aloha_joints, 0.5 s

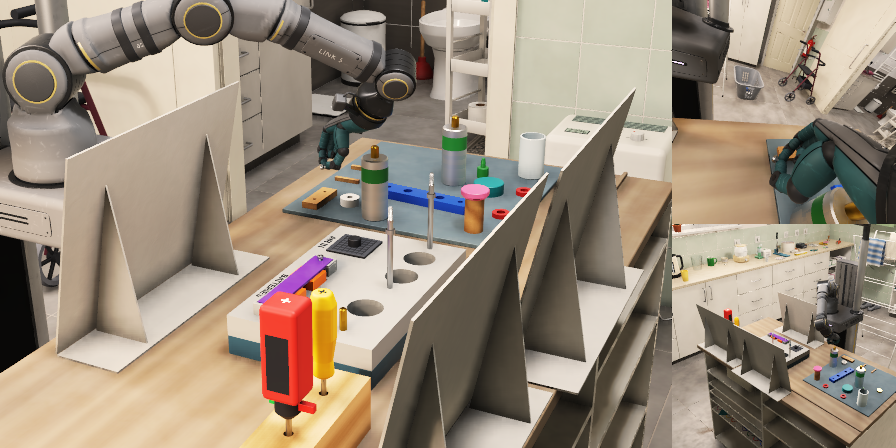R joints -25 62 14 58 15 90 -103, 384 287 106, -18 -30 -93, -79 62 -5, 0, tips 15 32 90, 16 44 92, 6 37 57. Torso joints 583. Base. Camera 1145 -1128 689, -43 81 -39, 89 46 -1
[-0.437, 1.077, 0.251, 1.009, 0.260, 1.562, -1.802, 0.00, 0.015, 0.032, 0.090, 0.016, 0.044, 0.092, 0.006, 0.037, 0.057, 0.583, 0.000, 0.000, 0.000]

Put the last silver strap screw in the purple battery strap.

[-0.389, 1.113, 0.237, 0.922, 0.414, 1.608, -1.446, 0.00, 0.015, 0.034, 0.089, 0.016, 0.042, 0.091, 0.006, 0.037, 0.058, 0.583, 0.000, 0.000, 0.000]
